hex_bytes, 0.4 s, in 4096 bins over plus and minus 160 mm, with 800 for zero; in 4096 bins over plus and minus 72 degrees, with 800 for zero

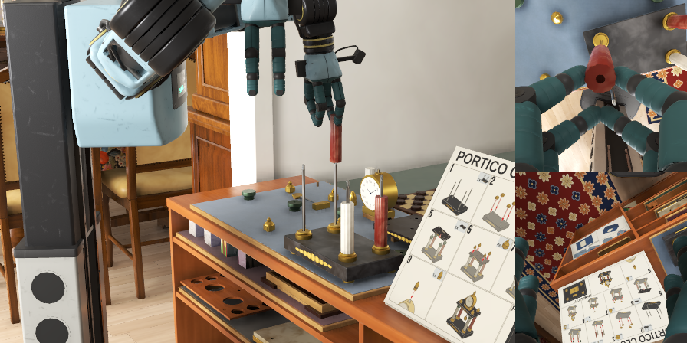R 8 179 1232, 0 100 0, 1 0 100, 112, tips 19 -66 131, 19 66 131, -19 66 131, -19 -66 131. L 127 323 1659, 10 99 2, 24 0 -97, 16, tips 18 15 130, 19 -17 130, -19 -6 127, -19 5 127. Base. Camera 603, -1 25 97, 100 2 0

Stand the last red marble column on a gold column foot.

8008008008008008000008008008008008008008008008008008008007EB8098CE800800800FF78008117FF8007E18148007E081A800815808800800800
